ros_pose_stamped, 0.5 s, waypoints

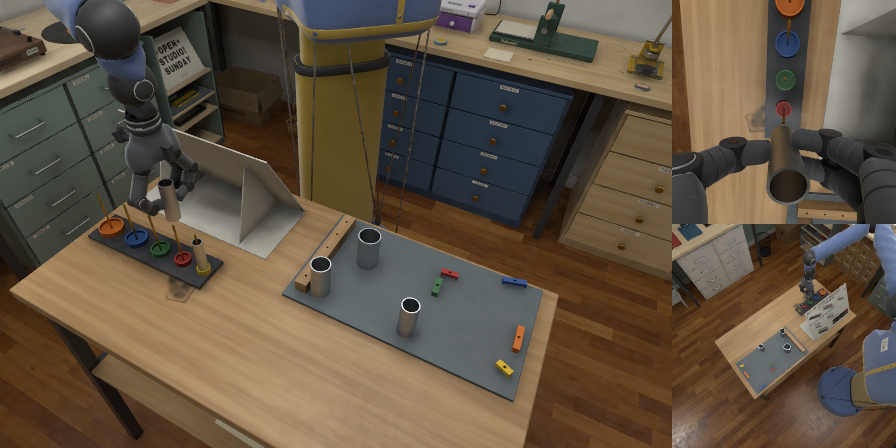R 524 -586 203, 1 1 -100, -72 69 0, 19, tips 0 -23 158, 15 15 160, -15 22 161. Base. Camera 1317 -475 853, -68 22 -70, 28 96 3
pose: {position: {x: 0.5237, y: -0.5865, z: 0.2035}, orientation: {x: -0.394, y: 0.919, z: 0.001, w: 0.006}}
gripper: {position: 0.0188}
thumb: {thumb_x: 0.0000, thumb_y: -0.0229, thumb_z: 0.1584}
index: {index_x: 0.0152, index_y: 0.0152, index_z: 0.1598}
middle: {middle_x: -0.0152, middle_y: 0.0217, middle_z: 0.1605}
base: {forward: 0.0000, left: 0.0000, turn_left: 0.000}

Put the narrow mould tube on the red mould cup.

pose: {position: {x: 0.5176, y: -0.5948, z: 0.1872}, orientation: {x: -0.395, y: 0.919, z: 0.004, w: 0.000}}
gripper: {position: 0.0038}
thumb: {thumb_x: 0.0000, thumb_y: -0.0127, thumb_z: 0.1537}
index: {index_x: 0.0152, index_y: 0.0082, index_z: 0.1558}
middle: {middle_x: -0.0152, middle_y: 0.0091, middle_z: 0.1545}
base: {forward: 0.0000, left: 0.0000, turn_left: -0.001}
